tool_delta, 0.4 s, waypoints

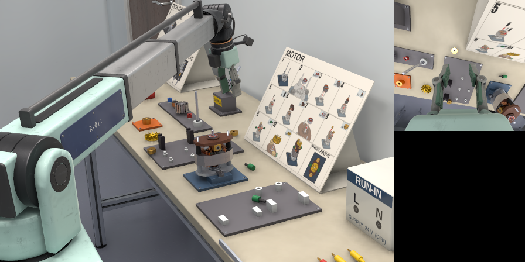R 66 579 1842, 14 98 11, 60 1 -80, 43. Base. Camera 729, -2 36 93, 100 6 0

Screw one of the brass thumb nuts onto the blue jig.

R506480603499480503500 B500500500
